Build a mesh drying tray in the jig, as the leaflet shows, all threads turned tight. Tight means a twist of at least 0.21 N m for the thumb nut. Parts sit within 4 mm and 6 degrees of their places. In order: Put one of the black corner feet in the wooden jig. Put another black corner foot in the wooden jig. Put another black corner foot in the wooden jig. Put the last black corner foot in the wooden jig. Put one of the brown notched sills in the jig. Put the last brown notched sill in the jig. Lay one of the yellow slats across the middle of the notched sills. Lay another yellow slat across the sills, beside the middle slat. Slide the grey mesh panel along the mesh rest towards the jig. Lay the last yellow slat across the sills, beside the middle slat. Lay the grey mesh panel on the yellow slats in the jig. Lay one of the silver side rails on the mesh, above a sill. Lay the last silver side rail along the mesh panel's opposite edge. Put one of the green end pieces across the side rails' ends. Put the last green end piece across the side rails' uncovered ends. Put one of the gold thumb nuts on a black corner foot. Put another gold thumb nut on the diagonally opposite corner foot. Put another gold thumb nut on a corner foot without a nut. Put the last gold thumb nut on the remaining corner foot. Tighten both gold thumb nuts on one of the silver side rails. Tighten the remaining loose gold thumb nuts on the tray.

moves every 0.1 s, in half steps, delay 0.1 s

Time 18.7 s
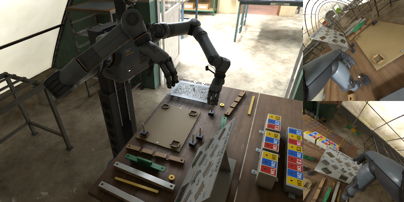C535 R500596431499600500579501439096t517487622i529606623m506607625r482607621e405595427 L577690526500600500543500590053t517488623i527418625m506418625r484418621e556607621

L500502500
L500500500
hold
hold
L500510500
L500522500
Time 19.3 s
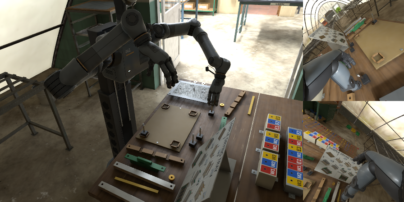C535 R500596431499600500579501439096t517487622i529606623m506607625r482607621e405595427 L577691526501600500543500590053t517488623i527418625m506418625r484418621e556608621

L502542499498502501500
L502560499
L503570501500502500500
L501566502499502498500
L500548500
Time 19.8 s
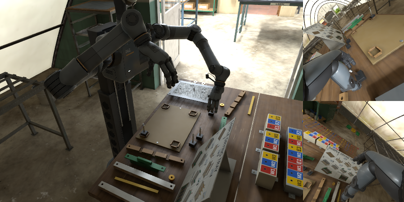C535 R500596431499600500579501439096t517487622i529606623m506607625r482607621e405595427 L578705526500600499544501590053t517488623i527418625m506418625r484418621e557616618

L500528500
L498514501
hold
hold
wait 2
R504508505500496500500t500505501i499495501m500494500r500495500 L500500500t500493500i499505500m500506500r501506500
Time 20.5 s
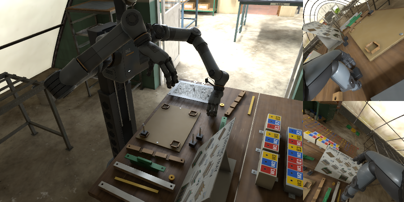C535 R500596431499600500579501439096t517487622i529606623m506607625r482607621e405595427 L578711526501600499544501590053t517488623i527418625m506418625r484418621e556620616

R509518509500490500500t500511502i499489501m500489500r501489500 L500502500501500502500t500488500i499511500m500511500r501511500
R519532515500482500500i499489501m500488500r501488500 Lt500488500i499512500m500512500r501512500
R527546523500476500500t500512500i499488500m500488500r501489500 Lt500490500i499512500m500512500r501513500
R534562528500468500500t500511500i499488500m500488500r501488500 L500500500t500491500i499506500m500505500r501506500
R538568532500464500500t500510500i499489500m500488500r501488500 Lt500502500i500501500m500500499r500506500
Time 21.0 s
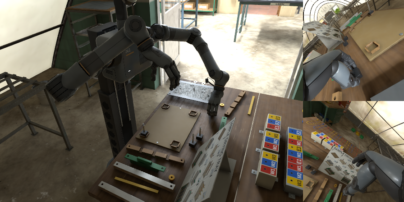C535 R504603435499600500586501450078t517499624i528593625m506594625r483594621e406599426 L578711526500600499544501590029t516477623i526430625m506431625r485431621e557621616

R539572534500462500500i500496500m500495500r500495500 Lt501490497i500506498m500503498
R541572533500462500500t500504500i500497500m500496500r500496500 Lt503478493i499513496m500507497
R541572533499462498500t500503500 Lt504469489i499517494m500509497
R539572534501462497500t500501500 Lt504471490m500509497
R539574534502462499500t500510499i500494499m500496499 Lt504470490i498519494m500512497r500502500
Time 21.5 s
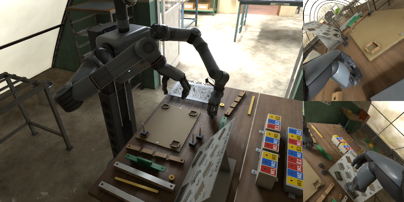C535 R515622444499600500599501483056t517510624i527582625m506583625r484583621e411611426 L578712526500600499544501590026t516474623i525432625m506431624r486437621e557621616

R539572534500462500500t500501500i500499500m500499500 L498498501t504471490
R539572534500462500500i500501500m500501500 L497490499
R539572534500462500500 L491478500
R539572534499462498500m500501500 L469468500e499468516
R539572534501462497500 L443464501
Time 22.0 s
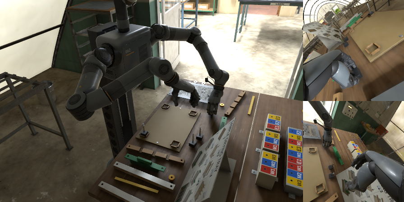C535 R526642453499600500598501520053t517512624i527581625m506582624r484582621e420622426 L577709526500600499544501590026t516474623i525432625m506431625r486439621e556619617

R536572533502462499500 L416464501500502500500
R536572533500462500500 L402470501
R539572534499462498500 L407482501500502500500
R541572533499462498500 L420496501
R538572532500462500500 L451510500
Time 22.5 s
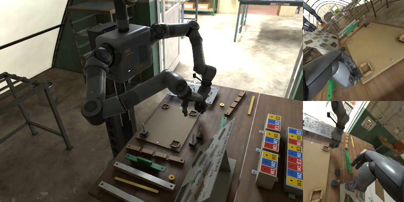C535 R536662463500600500584500554054t517511624i527581625m506582624r484582621e432631430 L555701526500600499545500589026t516474623i525432625m506431625r486439621e554611624

R538574532500462500500 L479518499
R538574532500462500500 L496514500
R536572532499464498500
R531566527501466497500
R525556523502472499500 Lt506470489
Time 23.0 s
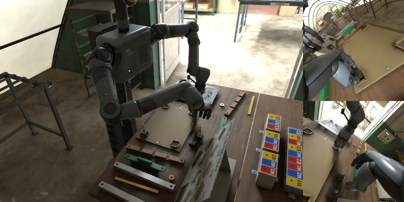C535 R547683472499600500560500580054t517511624i527581625m506582624r484582621e447638436 L549704526500600499545501589026t516474623i525432625m506431625r486439621e553613624

R513542514500482500500
R505528506499492498500
R501512502499498498500
hold
hold
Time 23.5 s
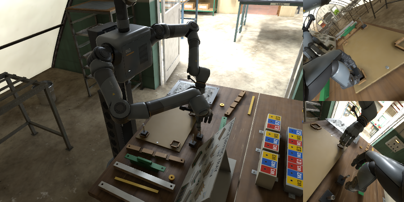C535 R551693475500600500547500588054t517511624i527581625m506582624r484582621e454640441 L549704526500600499546501589026t517474623i525432625m506432625r486439621e553613624

hold
hold
L500502500
L499506498500502500500
L499510498
L500512500
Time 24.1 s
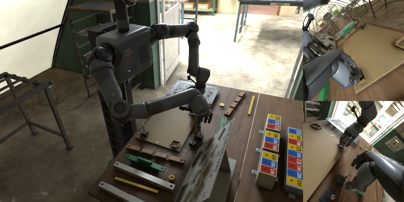C535 R550693475500600500547500588054t517511624i527581625m506582624r484582621e454640441 L549705526500600499546501589026t517474623i525432625m506432625r486439621e554613624

L498510501
L500510500
L500510500
L500508500
L500508500
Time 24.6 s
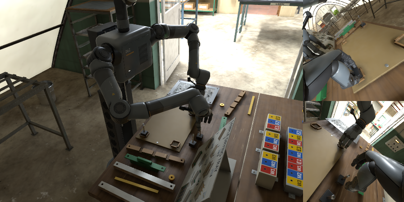C535 R550693475500600500547500588054t517511624i527581625m506582624r484582621e454640441 L549708526500600499546501589026t517474623i525432625m506432625r486439621e554615623

hold
L498502501
hold
hold
R500502500 Lt504473491i499518495m500511496
R499510498 Lt502486497i499509498m500506498
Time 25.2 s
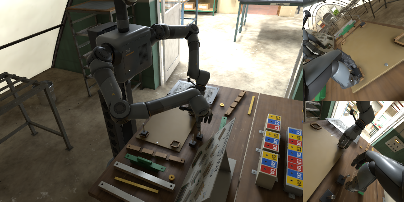C535 R550693475500600500547500588054t517511624i527581625m506582624r484582621e454640441 L549709526500600499546501589026t517474623i525432625m506432625r486439621e554616623

R497520499500498500500 L500498500t500501500i500500499m500500501
R497540499 Li500499500m500499500r500499500
R496556500500498500500 L500496500t500501500i500498500m500498500r500498500
R496564500500496500500 Lt500501499i500498500m500498499r500497500
R497562499 L500494500t500503500i500497500m500497500r500496500
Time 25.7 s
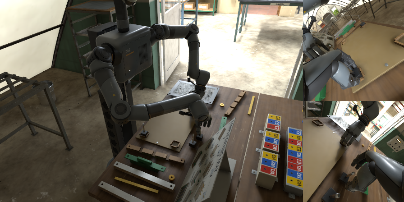C535 R550701475500600500546500589054t517511624i527581625m506582624r484582621e454643443 L549709526500600499546501589030t516477623i526430625m506430625r486438621e554616623

R498546501 L500490500t500508500i501493500m500493500r499491500
R498528501 L502486499t500506501i501495500m500494500r499490500
L509480491r499490500
R500502500 L524476481r499493500
L544488467
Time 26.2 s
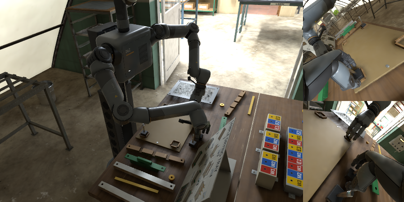C535 R549712475500600500545500589054t517511624i527581625m506582624r484582621e455646446 L549705525500600499546501589044t516483624i526423625m506423625r485426621e554614623

L557504457
L553512458
L541512466499500498500e515514463
L527508478e510510475
L516504488e505508487
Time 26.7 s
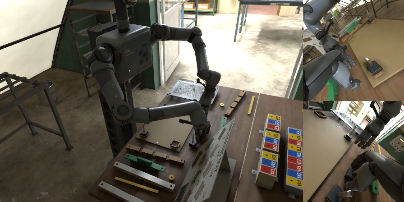C535 R550712475500600500545500589054t517511624i527581625m506582624r484582621e455646446 L561705516500600499546501589044t516484624i526423625m506423625r485422621e558619614

L506502495
hold
L500500500
hold
Rt500503500i500497500m500497500r500497500 L500498500t501502500i500498500m500499500r500499500
R498502501500498500500t500508500i499492500m500492500r501492500 L500492500t501505500i500495500m500495500r500495500
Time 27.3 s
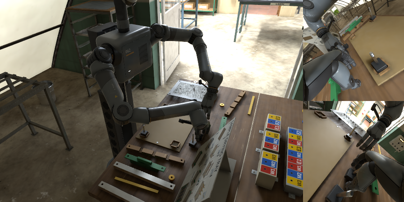C535 R549712475500600500545500589054t517512624i527581625m506582624r484582621e455647446 L564706514501600499546501589044t516484624i526423625m506423625r485422621e559620612

Rt500512500i499488500m500488500r501488500 L502484499
R500502500500498500500t500511500i499488500m500488500r501488500 L513474491
R500500500t500511500i499489500m500488500r501489500 L528466480
Rt500509500i500495500m500495500r500494500 L543464465
Rt500505498i500497499m500499499r500496500 L553464458
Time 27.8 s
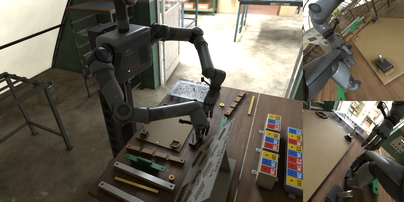C535 R549712475500600500543500590028t517523624i525568625m506568625r486566621e455647446 L569700511501600499546501589053t517488624i527419625m506418625r484418621e559618611

Rt502518495i499491497m500497498 L549470460
Rt503528490i499484495m500492497 L541476466
Rt503530489i499483494m500491496 L527486478
Rt504531489i498480494m500488496r500498500 L518492487
Rr500497500
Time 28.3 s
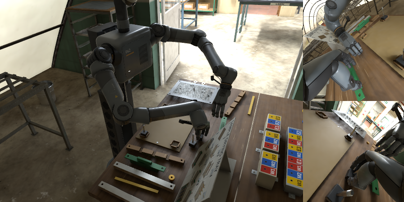C535 R549712475500600500544500590026t516526623i525568625m506569625r486564621e455647446 L579694502500600499546501589053t517488624i527419625m506418625r484418621e562620602

R500498500 L502498499
R500488500i498480493
R497478504
R486468522
R473462545
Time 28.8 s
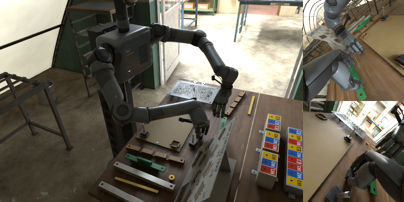C535 R549709476500600500544500590026t516526623i525567625m506569625r486561621e455646445 L580693502501600499546501589053t517488624i527419625m506418625r484418621e563620601

R459466567
R448476584t505529490i498481494e464506491
R445484592
R445488592
R445490592
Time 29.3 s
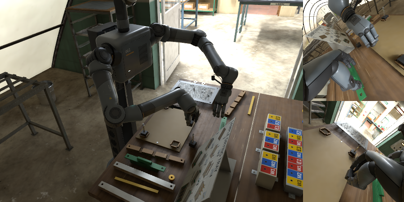C535 R536702496500600500544500590026t516525623i525567625m506568625r486561621e446648443 L580693502501600499546501589053t517488624i527419625m506418625r484418621e563620601

R445492592500502500500
R445496592
R445496592
R445498592t505528490i499482494m500489496
R444500594
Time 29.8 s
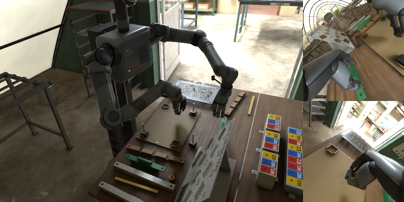C535 R521700522500600500544500590026t516525623i525567625m506568625r486561621e440654447 L580693502501600499546501589053t517488624i527419625m506418625r484418621e562620601

R443504593501500502500
R446504589
R453508581
R461512566
R475516539
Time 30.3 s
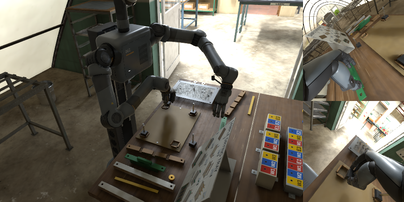C535 R507702545500600500545500590026t517525623i525567625m506568625r486561621e438663457 L580693502501600499546501589053t517488624i527419625m506418625r484418621e563620601

R488518517
R495512504
R500504500
hold
R500500500
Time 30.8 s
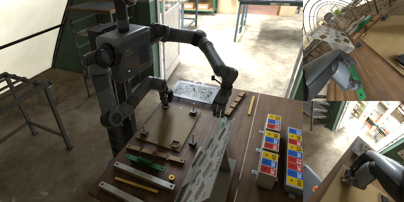C535 R504705549500600500544500590026t517525623i525567625m506568625r486561621e437665460 L580693502501600499546501589053t517488624i527419625m506418625r484418621e562620601

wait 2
R500502500
R500506500
R501510502501500497500
R501510502
R500510500
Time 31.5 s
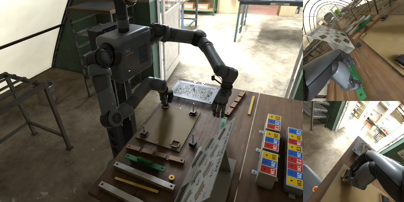C535 R505706549500600500544500590026t517525623i525567625m506568625r486561621e436665461 L580693502501600499546501589053t517488624i527419625m506418625r484418621e563620601

R500510500
R500510500
R500508500
R502508499
R502506499
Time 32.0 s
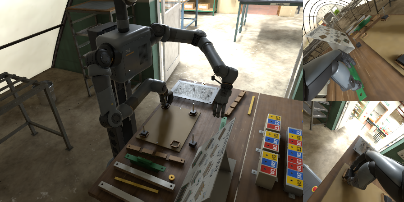C535 R505709549501600501544499590026t517525623i525568625m506568625r486561621e436666461 L580693502501600499546501589053t517488624i527419625m506418625r484418621e563620601

R500504500
hold
hold
Rt502516496i499489497m500494498 L492498493
R500500500t500502500i500499500m500499500 L482496482500502500500
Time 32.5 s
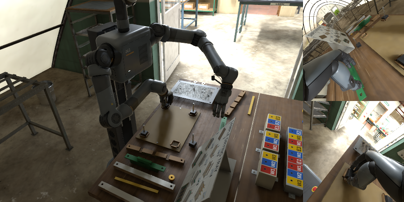C535 R505710549501600501544499590026t517525623i525568625m506568625r486561621e435666461 L580693502501600499546501589053t517488624i527419625m506418625r484418621e563620601

R499498498t500499500i500501500m500501500r500501500 L465494466500506500500
Rt500499500i500502500m500502500r500502500 L448490450500508500500e506502468
R500496500t500499500i500502500m500502500r500503500 L434486434500508500500e508498458
R500494500t500498500i500502500m500503500r500504500 L424486426500508500500
R500490500t500493500i501507500m500507500r499509500 L420486423500510500500
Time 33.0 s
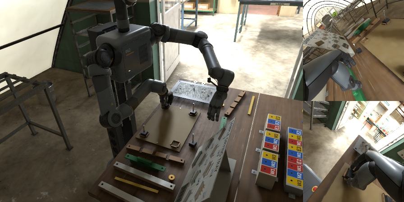C535 R505709549501600501544499590031t517523624i526570625m506570625r486562621e436666461 L569691491500600499551501586054t517488624i527419625m506418625r484418621e564620594

R502486499r499510500 L423486424500510500500
R510476493r499510500 L423490424500510500500
R522470482t500499500r499507500 L424492426499510498500
R542478468 L431498432497510499500e492506433
R557490457499500503500 L443504443498508501500
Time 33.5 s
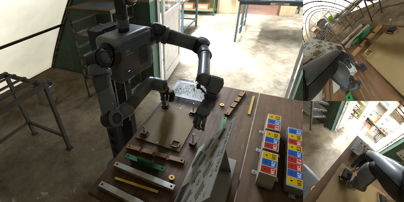C535 R507704547501600501544499590044t517516624i526577625m506577625r485575621e438665459 L547688470500600499559500581054t517488624i527419625m506418625r484418621e563624576

R555498457 L465512466
R544502467 L485516487
R530502479 L495512498
R516500488
R508500494
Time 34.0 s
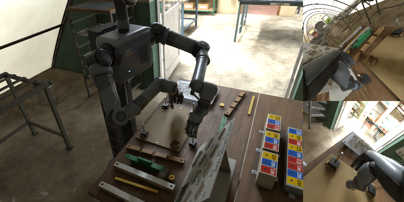C535 R520703538499600500544500590044t517516624i526577625m506577625r485577621e445660456 L539691462500600499561501579054t517488624i527419625m506418625r484418621e561626567

hold
hold
hold
hold
hold
L500510500
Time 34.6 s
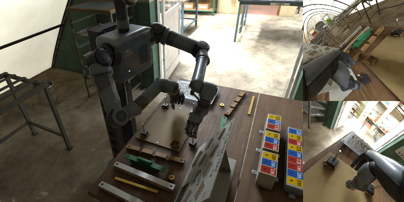C535 R521703537500600500544500590044t517516624i526577625m506577625r485577621e445660455 L539691462500600499561501579054t517488624i527419625m506418625r484418621e561626567

L500522500500502500500
L500542500
L500558500
L500566500502502499500
L499564498
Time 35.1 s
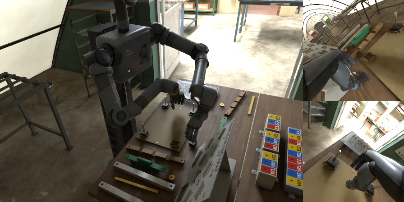C535 R521703537500600500544500590044t517516624i526577625m506577625r485577621e445660456 L539700462500600499562501578054t517488624i527419625m506418625r484418621e559630566

L500548500
L501530502
R500500500 L500512500
hold
hold
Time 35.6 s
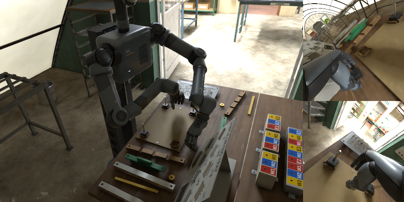C535 R521703537500600500544500590044t517516624i526577625m506577625r485577621e445660455 L539711462500600500563500578054t517488624i527419625m506418625r484418621e556635563

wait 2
R495494504 L500502500t500493500i499505500m500506500r500506500
R489486510 L500504500498498501500t500487500i499511500m500512500r501511500
R478474518500498500500 Lt500487500i499512500m500513500r501512500
R468464525e492506506 Lt500489500i499512500m500513500r501513499
R458452532500496500500 Lt500494500i499506500m500506500r501506499
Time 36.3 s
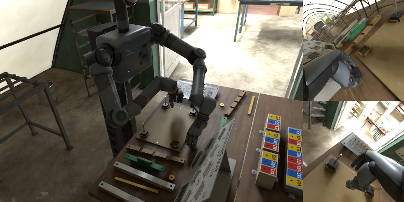C535 R518700539500600500544500590044t517516624i526577625m506577625r485577621e445660455 L539712461500600499562501578033t517478624i526428625m506428625r485427621e556636564

R453444536 Lt500496499i500503499m500502499r501506500
R457446535500496500500 Lt501482495i499508497m500504497
R463456529 Lt503471490i499515495m500508496
R474470519 Lt504468488i499517495m500510496
R486484512500498500500 Li498519494m500513496r500502500
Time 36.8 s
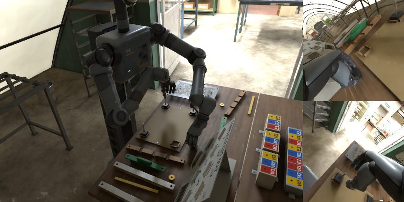C535 R507687548500600500541500591044t517516624i526577625m506577625r485577621e445661457 L539711461500600499562501578026t516474624i525431625m506431625r486436621e556636564

R494492505
L499498498i498520494
L499490498
L496480500500498500500
L476470501500492500500
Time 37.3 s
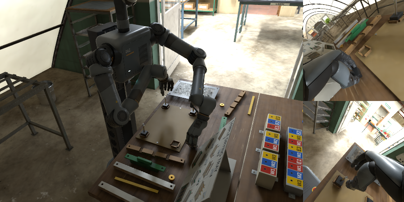C535 R505685549500600500540500591044t517516624i526577625m506577625r485577621e446661458 L539711461500600499562501578026t516473623i525431625m506431625r486438621e556635564

L452462501500488500500e512484512
L429462501500484500500
L417470499500482500500
L419484498500484500500
L432496498501486502500t504471489i498519494
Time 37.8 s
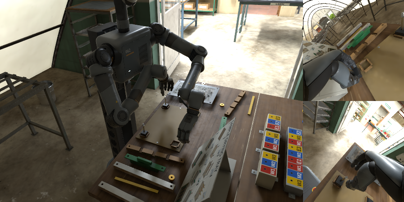C535 R505685549500600500540500591044t517516624i526577625m506577625r485577621e446662458 L525702461500600499552501585026t516473623i525431625m506431625r486438621e558634566

L458510501501490502500
L485516501
L498512501
L500504500
hold
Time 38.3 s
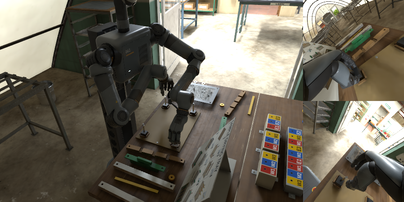C535 R505685549500600500540500591044t517516624i526577625m506577625r485577621e446662458 L515704461500600499546501589026t516473623i525431625m506431625r486438621e555639566

L500500500
hold
hold
L500502500
L500506500t505471490
L500510500
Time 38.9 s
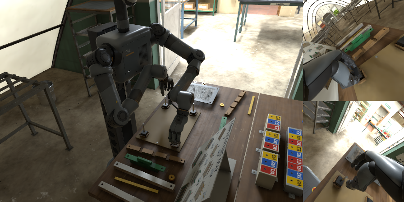C535 R505685549500600500540500591044t517516624i526577625m506577625r485577621e446662458 L515704461499600499546501589026t516473623i525431625m506431625r486438621e555639566

L500510500
L500510500
L500510500
L500510500
L500510500
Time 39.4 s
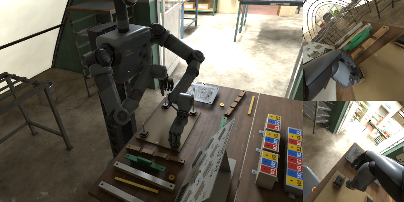C535 R505685549500600500540500591044t517516624i526577625m506577625r485577621e446662458 L515707461500600499546501589026t517474623i525431625m506431625r486438621e554640566

L498508501t505472490m500512496
L498504501
L500502500
L500502500
hold
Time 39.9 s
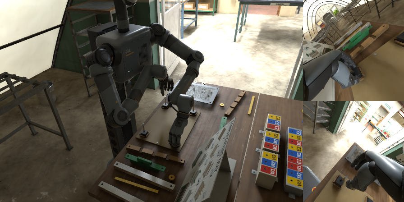C535 R505685549500600500540500591044t517516624i526577625m506577625r485577621e446662458 L515709461500600499546501589026t518474623i525431625m506431625r486438621e553641565

hold
L500498500t503477493i499515496m500509497
Lt501491498i500506499m500504499
L500496500t500501500i500499500m500499500
Lt500501500i500499500m500499500r500498500
L500496500t500501500i500498500m500498500r500497500
L498494501t500501500i500498500m500498500r500497500
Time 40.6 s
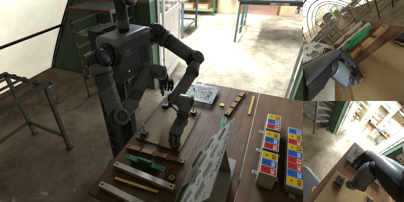C535 R505685549500600500540500591044t517516624i526577625m506577625r485577621e446662458 L515708461500600499546501589030t517476624i526430625m506430625r486438621e553641565

R497502490 L498490501t500505500i500495500m500495500r499494500
R497502475 L502486499t500508500i501493500m500493500r499490500
R493504450 L510472493i500495500m500495499r499490500
R491508427 L521460483t500503500m500498499r499492500
R488510408498498501500 L540456469
